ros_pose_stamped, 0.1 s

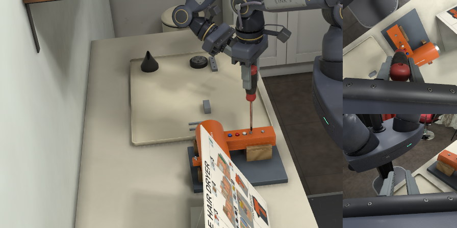R 370 -149 939, -72 54 -44, 60 80 0, 22. L 398 101 1017, -1 0 -100, 59 80 0, 31. Base. Camera 617 1322 1810, -1 -81 -58, -99 7 -9
right_pose: {position: {x: 0.3696, y: -0.1492, z: 0.9386}, orientation: {x: -0.268, y: -0.804, z: -0.167, w: 0.503}}
right_gripper: {position: 0.0219}
left_pose: {position: {x: 0.3977, y: 0.1006, z: 1.0171}, orientation: {x: -0.313, y: -0.950, z: -0.001, w: 0.003}}
left_gripper: {position: 0.0313}
base: {forward: 0.0000, left: 0.0000, turn_left: 0.000}

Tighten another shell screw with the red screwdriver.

right_pose: {position: {x: 0.3697, y: -0.1493, z: 0.9386}, orientation: {x: -0.268, y: -0.805, z: -0.166, w: 0.503}}
left_pose: {position: {x: 0.3988, y: 0.1009, z: 1.0176}, orientation: {x: -0.070, y: -0.998, z: 0.000, w: 0.004}}
left_gripper: {position: 0.0000}
